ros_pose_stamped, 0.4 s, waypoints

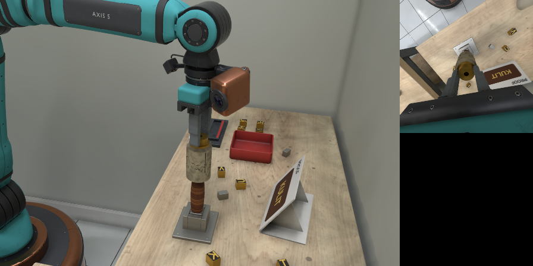R 635 -335 242, 0 0 -100, 59 80 0, 33. Camera 510 -1026 614, 16 87 -46, 99 -16 3
pose: {position: {x: 0.6347, y: -0.3346, z: 0.2423}, orientation: {x: -0.313, y: -0.950, z: -0.001, w: 0.002}}
gripper: {position: 0.0329}

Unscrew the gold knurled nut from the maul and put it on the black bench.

pose: {position: {x: 0.6344, y: -0.3341, z: 0.2428}, orientation: {x: 0.212, y: -0.977, z: 0.000, w: -0.001}}
gripper: {position: 0.0014}
